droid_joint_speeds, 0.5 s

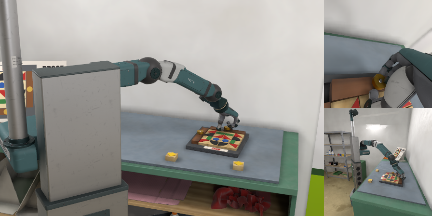R joints 83 81 38 23 12, 175 -780 41, 12 -1 -99, -4 -100 1, 21, tips 17 22 106, 17 72 107, 7 43 75. Torso joints 710. Base. Camera -1351 441 821, 82 -47 -33, -50 -87 2

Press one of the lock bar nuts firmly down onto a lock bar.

[-0.02, 0.04, -0.11, 0.07, -0.66, 0.78, 0.000, 0.000, 0.000, 0.000, 0.000, 0.000, -0.002, 0.001, -0.001, 0.000, 0.000, 0.000, 0.000]
